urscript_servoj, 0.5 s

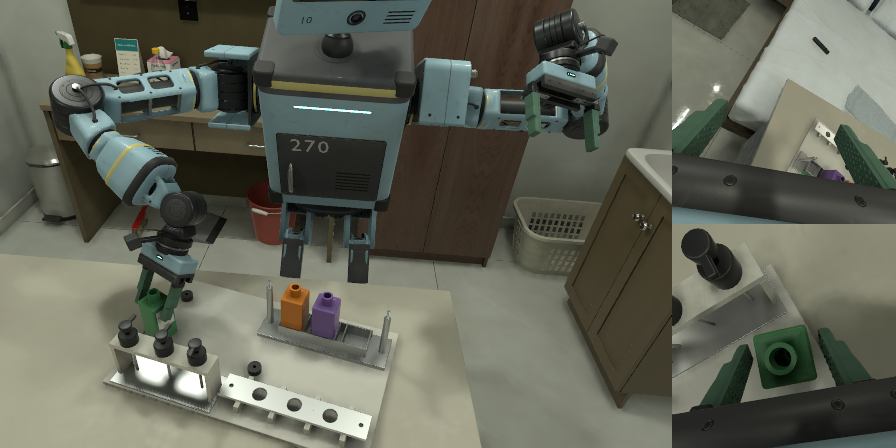R joints 119 55 -124 121 -132 72 110, 487 -324 96, 44 -26 -86, -52 -86 0, 68. L joints 44 88 28 132 89 -91 -121, 385 405 482, 79 -1 -61, 18 -95 24, 110. Torso joints 457. Base. Camera 1150 35 807, -81 -1 -58, -5 100 6
servoj([2.0770, 0.9598, -2.1565, 2.1108, -2.3101, 1.2626, 1.9222]) # right
rq_move(98) # right
servoj([0.7743, 1.5354, 0.4893, 2.3036, 1.5496, -1.5830, -2.1177]) # left
rq_move(0) # left
set_torso([0.457])
set_base([0.000, 0.000, 0.0000])

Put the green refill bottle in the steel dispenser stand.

servoj([2.0743, 0.9592, -2.1568, 2.1095, -2.3126, 1.2608, 1.9232]) # right
rq_move(121) # right
servoj([0.7739, 1.5345, 0.4891, 2.3040, 1.5490, -1.5832, -2.1179]) # left
set_base([0.000, 0.000, -0.0001])
